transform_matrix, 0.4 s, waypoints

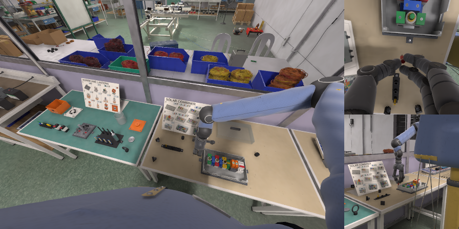R 498 -75 111, 0 0 -100, -100 -1 0, 0, tips 0 -12 176, 15 13 178, -15 5 177. Base. Camera 132 14 905, 62 16 -77, 24 -97 0
matrix: 0.007 -1.000 -0.002 0.498 -1.000 -0.007 -0.004 -0.075 0.004 0.002 -1.000 0.111; gripper: 0.000; thumb: 0.000 -0.012 0.176; index: 0.015 0.013 0.178; middle: -0.015 0.005 0.177
base: 0.000 0.000 0.000

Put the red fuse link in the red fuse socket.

matrix: 0.007 -1.000 -0.013 0.486 -1.000 -0.006 -0.018 -0.198 0.018 0.013 -1.000 0.130; thumb: 0.000 -0.009 0.175; index: 0.015 0.009 0.177; middle: -0.015 0.006 0.177
